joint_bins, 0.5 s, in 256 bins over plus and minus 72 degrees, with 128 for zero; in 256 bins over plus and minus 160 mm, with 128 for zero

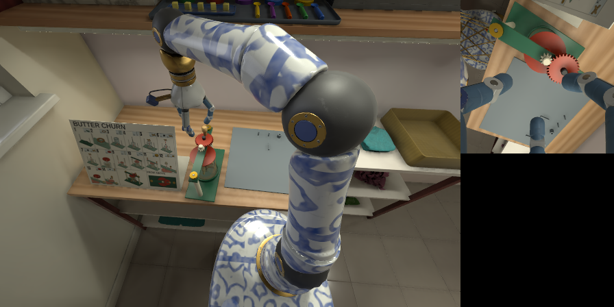R joints -17 17 31 81 -9 84 52, 397 296 348, 0 0 -100, 100 -6 0, 59, tips 0 -38 147, 33 19 147, -33 19 146. Torso joints 522. Base. Camera 13 156 737, 58 4 -81, 7 -100 0

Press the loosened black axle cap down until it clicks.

done
